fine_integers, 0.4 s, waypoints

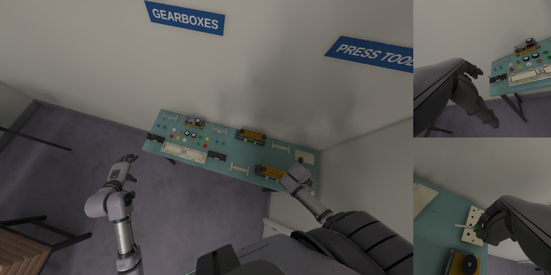R 81 -547 83, 2 -10 -99, -75 -66 5, 1, tips 14 38 123, 22 60 126, 5 49 123, -12 43 55, -28 40 51. L 436 276 231, 21 -9 -97, -94 24 -23, 96, tips 15 12 123, 26 -105 124, 5 -106 125, -16 -106 122, -40 -102 103. Base. Camera 212 -19 933, 34 -13 -93, -35 -94 0
8128,-54701,8341,27912,-12466,889,92,1410,3840,12349,2158,6009,12620,500,4854,12283,-1177,4279,5545,-2769,3989,5107,43556,27573,23132,-18452,23835,-3041,9600,1502,1199,12308,2592,-10543,12444,500,-10619,12530,-1612,-10636,12167,-3972,-10202,10318,0,0,0

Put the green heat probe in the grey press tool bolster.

9424,-44209,11138,26927,-13541,888,0,1813,6114,11361,1958,4013,11808,500,4369,12000,-1159,4228,5556,-2738,3962,5103,43567,27592,23123,-18450,23839,-3043,9600,1500,1194,12310,2592,-10540,12445,500,-10616,12531,-1612,-10635,12167,-3972,-10201,10319,1,-4,0
